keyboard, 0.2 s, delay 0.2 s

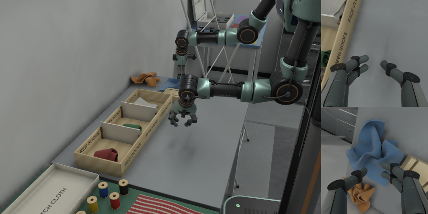R 100 704 1605, -3 95 31, 7 31 -95, 30, tips 0 -24 146, 12 23 147, -12 23 147. L 79 693 1082, -7 90 43, 98 15 -16, 25, tips 0 22 146, 12 -21 147, -12 -21 147. Base. Camera 800, -1 50 87, 100 1 0

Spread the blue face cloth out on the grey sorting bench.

R> a16 s14 q2 B -3 -2 -1.7
